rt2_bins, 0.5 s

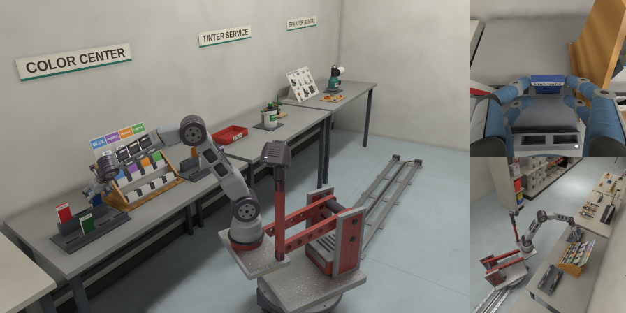R 919 -311 131, 30 -60 -74, -90 -44 0, 54, tips 18 -35 146, 18 35 147, -18 35 146, -18 -35 146. Base. Camera 873 1214 903, -36 -84 -41, -91 42 -6

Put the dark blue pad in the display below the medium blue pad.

0 128 128 128 129 128 128 192 128 133 128 128 124 128 128 116 128 128 140 128 128 128 128
